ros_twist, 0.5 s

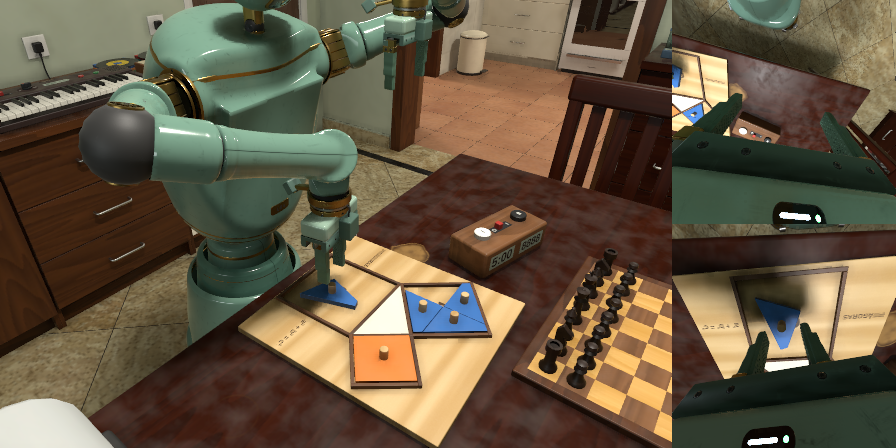R 449 -170 74, 0 0 -100, -17 99 0, 45. L 358 202 302, 0 0 -100, 0 100 0, 110. Base. Camera 869 -690 592, -52 66 -54, 79 61 -1

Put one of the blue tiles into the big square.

right_twist: {linear: {x: 0.001, y: -0.006, z: -0.008}, angular: {x: 0.00, y: 0.00, z: 0.00}}
right_gripper: {position: 0.045}
left_twist: {linear: {x: 0.000, y: 0.000, z: 0.000}, angular: {x: 0.00, y: 0.00, z: 0.00}}
left_gripper: {position: 0.110}
cmd_vel: {linear: {x: 0.000, y: 0.000}, angular: {z: 0.000}}
